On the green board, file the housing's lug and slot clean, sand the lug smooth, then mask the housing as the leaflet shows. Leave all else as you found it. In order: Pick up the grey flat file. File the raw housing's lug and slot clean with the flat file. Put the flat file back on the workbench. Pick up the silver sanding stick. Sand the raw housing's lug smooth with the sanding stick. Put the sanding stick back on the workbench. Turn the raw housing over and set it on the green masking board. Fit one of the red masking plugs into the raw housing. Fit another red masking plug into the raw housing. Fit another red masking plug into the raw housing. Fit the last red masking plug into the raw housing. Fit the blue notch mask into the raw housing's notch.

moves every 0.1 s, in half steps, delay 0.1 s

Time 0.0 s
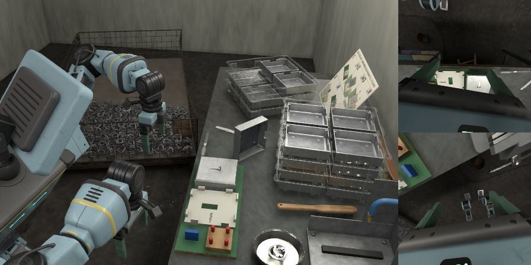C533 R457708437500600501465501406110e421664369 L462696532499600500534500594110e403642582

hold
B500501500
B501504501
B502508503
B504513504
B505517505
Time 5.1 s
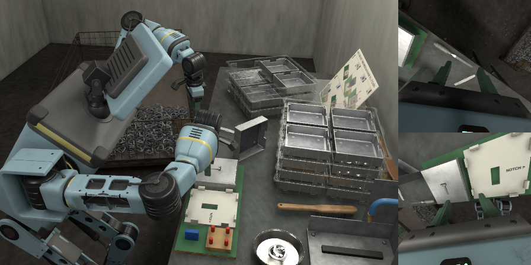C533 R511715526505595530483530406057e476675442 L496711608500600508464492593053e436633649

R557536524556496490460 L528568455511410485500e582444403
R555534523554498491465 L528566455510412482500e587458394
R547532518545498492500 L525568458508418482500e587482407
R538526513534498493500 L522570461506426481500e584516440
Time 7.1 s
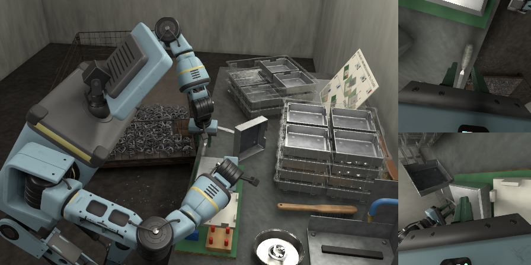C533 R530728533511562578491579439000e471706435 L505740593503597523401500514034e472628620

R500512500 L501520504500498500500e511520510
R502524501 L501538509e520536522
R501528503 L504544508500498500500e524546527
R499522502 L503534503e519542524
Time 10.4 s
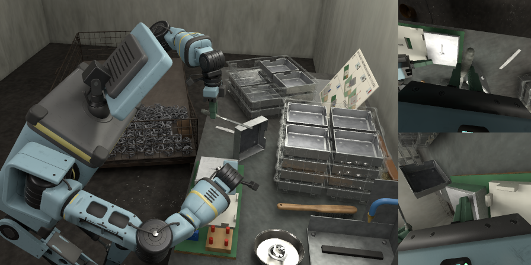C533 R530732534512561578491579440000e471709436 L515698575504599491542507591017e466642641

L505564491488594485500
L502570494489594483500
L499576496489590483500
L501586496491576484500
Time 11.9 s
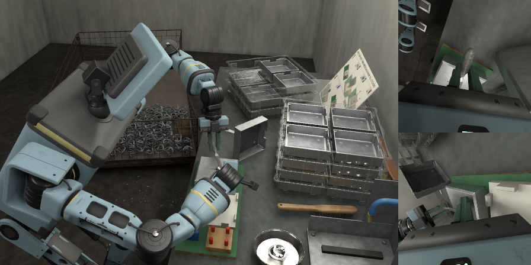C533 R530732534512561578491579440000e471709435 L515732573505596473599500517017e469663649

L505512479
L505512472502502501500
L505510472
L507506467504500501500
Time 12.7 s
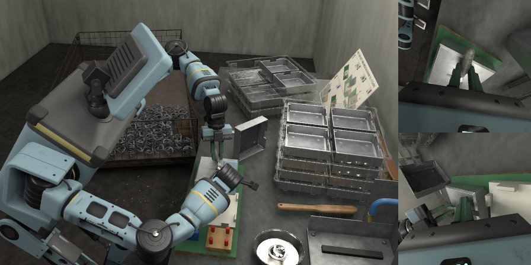C533 R530732534512561578491579440000e471709436 L518734559504597474599500516017e479658637

L495502528
L493502546504500501500
L494500542
L499502510504500499500
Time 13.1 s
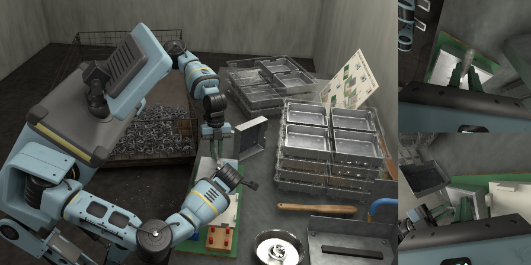C533 R530732534512561578491579440000e471709435 L517734566503597476599501516017e475659642

L505502474504500499500
L507504454
L506506458504500501500
L501504492
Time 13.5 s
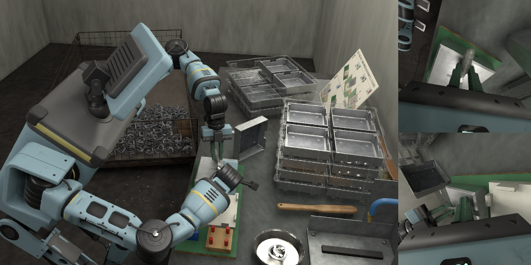C533 R530732534512561578491579440000e471709436 L518734560504597477599500516017e479657637

L497502528
L493502546e475516536
L492500542502500501500e476516532
L499502508504500501500
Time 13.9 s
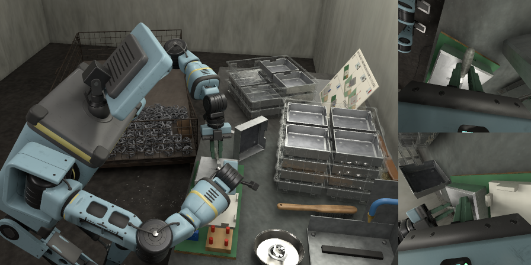C533 R530732534512561578491579439000e471709435 L517734566503598478599500516017e476659641

L505502474504500501500
L507504454
L507504460
L503504492
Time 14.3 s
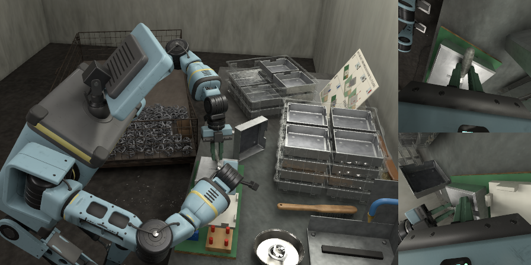C533 R530732534512561578491579440000e471709436 L518734559503598479599500516017e481657635

L495502526
L493500546504500501500
L494500542
L499502508504500499500
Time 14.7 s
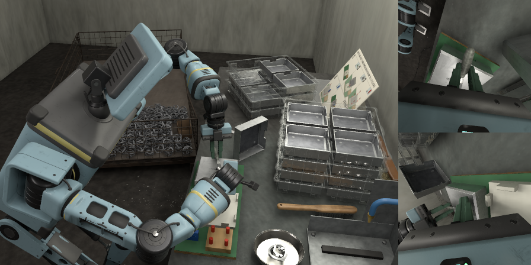C533 R530732534512561578491579440000e471709435 L517734565502598480599501515017e478657638

L505502472504500499500
L507504454
L508504458
L501504492
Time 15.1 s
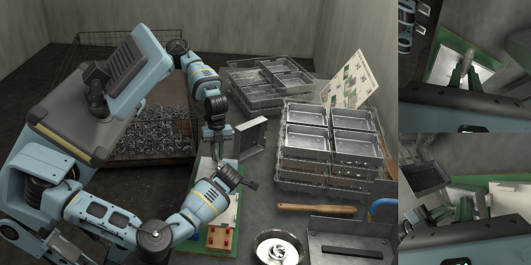C533 R530732534512561578491579440000e471709436 L518734559503598482599500515017e481655633

L495502526
L493502546
L494500542504500501500
L499500508
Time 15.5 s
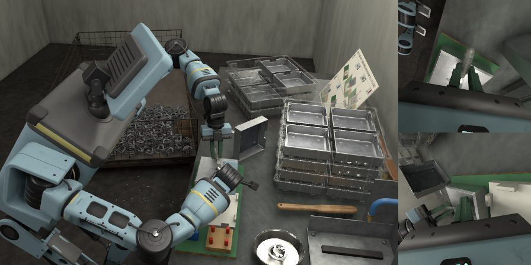C533 R530732534512561578491579440000e471709435 L517735565503598482599500515017e478656637

L505502472504500501500
L507504454504500501500e531490458
L507504460e527496463
L501504492
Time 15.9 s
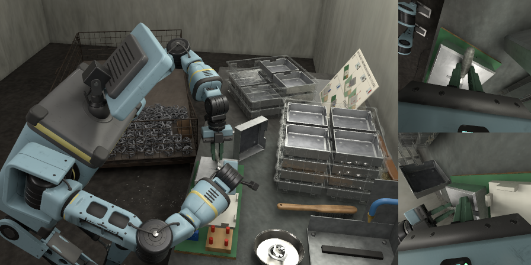C533 R530732534512561578491579440000e471709436 L518734560502599484599500515017e481655634

L495502528
L493502546
L495500540502500501500
L499502508504500499500
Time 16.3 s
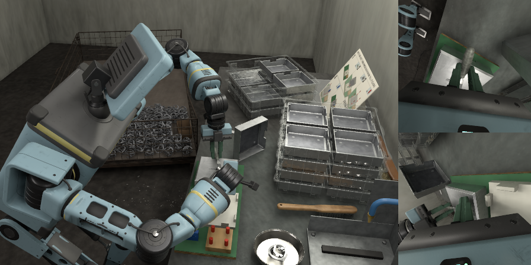C533 R530732534512561578491579440000e471709435 L517735566502599484599501515017e478657638

L505502474506500500500
L507504456
L507504460
L501504492
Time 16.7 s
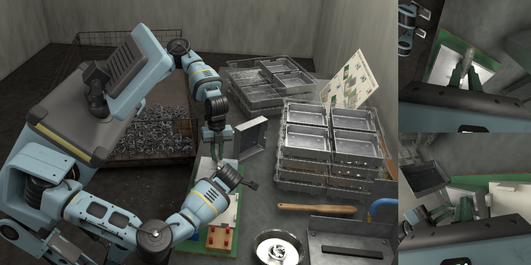C533 R530732534512561578491579440000e471709436 L518734559502599486599500515017e482654631

L495502526
L493502544
L495500540
L499500508504500501500
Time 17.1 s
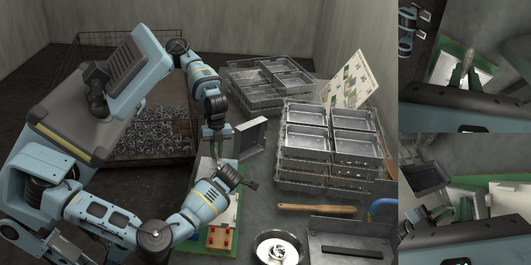C533 R530732534512561578491579440000e471709435 L517735566502599487599500515017e479656636

L505502474
L507504454504500501500
L505504460
L501504492
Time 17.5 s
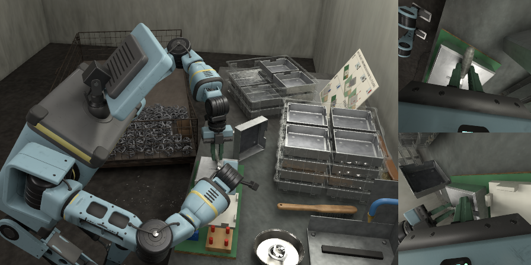C533 R530732534512561578491579440000e471709435 L518734560501599488599501515017e482654632

L497502527
L493502546
L493500544
L497500528
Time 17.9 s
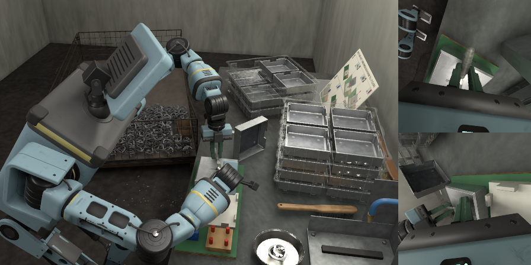C533 R530732534512561578491579440000e471709435 L517735567501599489599501515017e479655635

L499500510502500501500e497508508
hold
hold
L505502480503500499500
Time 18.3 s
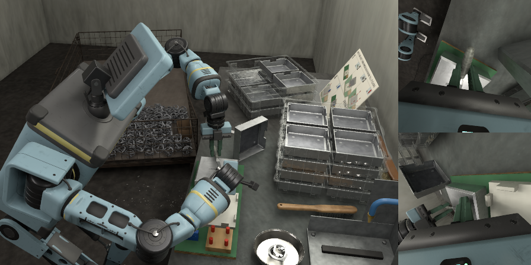C533 R530732534512561578491579440000e471709435 L516734568501599489599501515017e479656637

L507504462504500499500
L508504452
L505504460
L501504492
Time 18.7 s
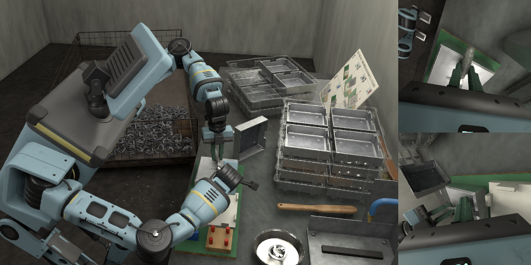C533 R530732534512561578491579440000e471709436 L518734559501600491599500515017e484653629

L495502528
L493500546
L494500542504498501500
L499500508
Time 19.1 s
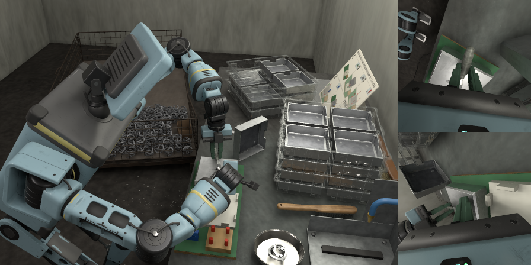C533 R530732534512561578491579439000e471709435 L517735565501600491599500516017e481654633

L505502474504500501500
L507504456
L508504458
L501504492
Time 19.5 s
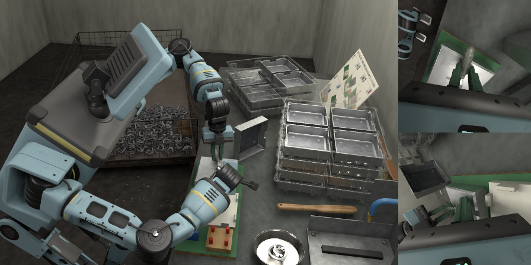C533 R530732534512561578491579440000e471709436 L518734559501600493599500516017e484653627

L495502528
L493500546502500501500
L493498551
L491498564
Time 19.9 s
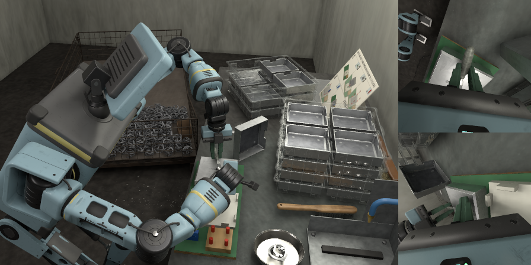C533 R530732534512561578491579440000e471709435 L517734567501600493599501516017e480654633

L487496582498500499500
L485492594e431538584
L485490594
L490494560
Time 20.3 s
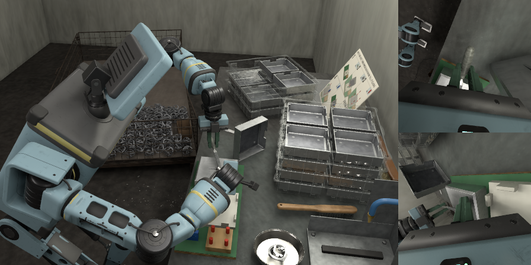C533 R530732534512561578491579440000e471709435 L514733583501600492599500516017e471658646

L497498522
hold
L501500498
hold
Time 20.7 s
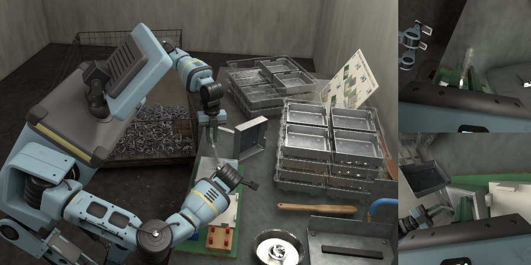C533 R530732534512561578491579440000e471709435 L513733589501600492599500515017e465662651

hold
hold
Le498492499
Le498478495
Le497466490
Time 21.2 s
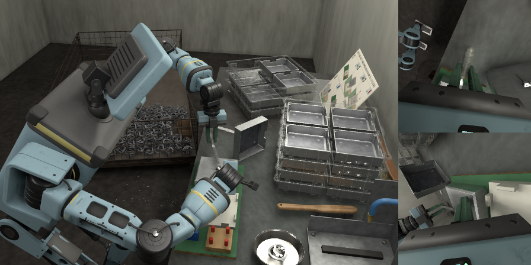C533 R530732534512561578491579440000e471709435 L513733589501600492599500516017e465660650

Le499458485
Le498456482
Le498456480
Le500456477
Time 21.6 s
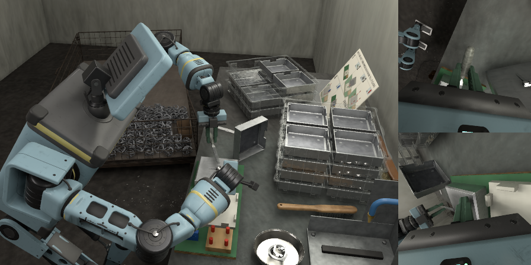C533 R530732534512561578491579440000e471709435 L513733588501600492599500516017e465653648

Le498452474
Le500454470
L510498491489486490500
L520498477474464476500
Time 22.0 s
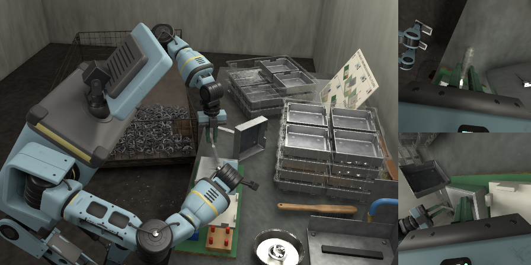C533 R530732534512561578491579440000e471709435 L513733588502600492599500517017e465643642

L524494466460450469500
L526486454450448468500
L525476445439448473500
L521466439433452479500e464560549
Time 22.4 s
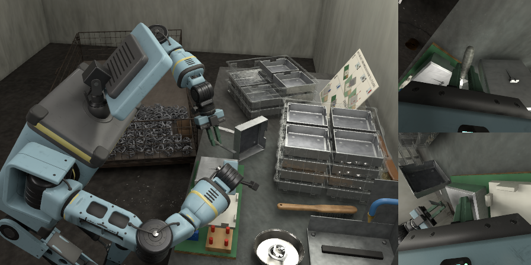C533 R530732534512561578491579440000e471709435 L519731580530590467585491552017e458647649

L515458437430458489500e470588551
L507454437425464496500
L500456443428472501500
L491460452434482507500
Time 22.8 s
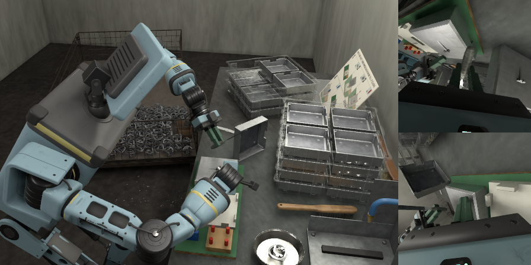C533 R530732534512561578491579440000e471709435 L521722567550562439565519573017e451664659

L487464458439488511500
L479468457437494519500
L464474452430504531500
L456484455435512537500e512490496
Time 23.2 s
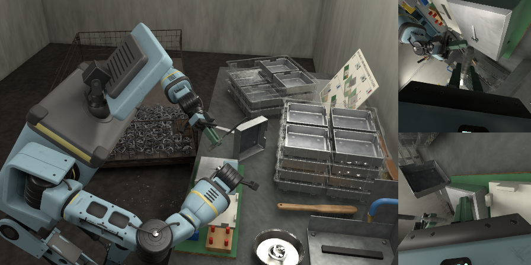C533 R530732534512561578491579440000e471709435 L517714557550534420555558559017e448677663

L457498466449516538500e525462488
L455510476464520536500
L456514481471520536500
L444528483474528546500
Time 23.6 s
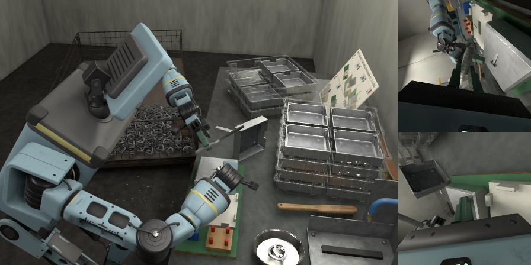C533 R530732534512561578491579440000e471709435 L506714550531513406537590525017e454669659

L431544487476536557500
L424554493484540560500
L429556499491538556500
L451538500497526539500
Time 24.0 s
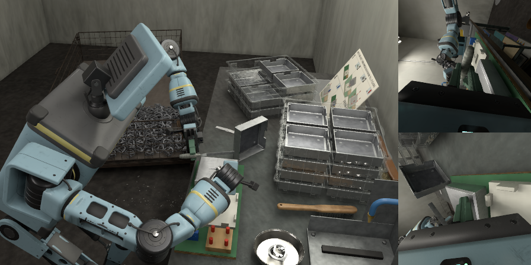C533 R530732534512561578491579440000e471709435 L491725549500508400500600508017e470661647

L481514500
hold
hold
hold
hold
